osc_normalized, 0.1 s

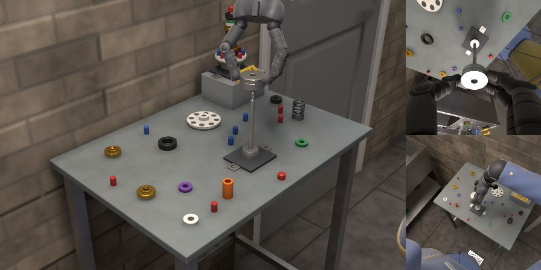R 565 59 232, -16 34 -93, -91 -42 0, 49, tips 0 -36 177, 15 36 178, -15 35 178. Camera -57 929 686, 57 -65 -50, -75 -66 -1

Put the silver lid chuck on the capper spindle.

[0.008, -0.011, -0.003, 0.000, 0.000, 0.000, 0.55, 0.000, 0.000, 0.000, 0.000, 0.000, 0.000, 0.000, 0.000, 0.000]
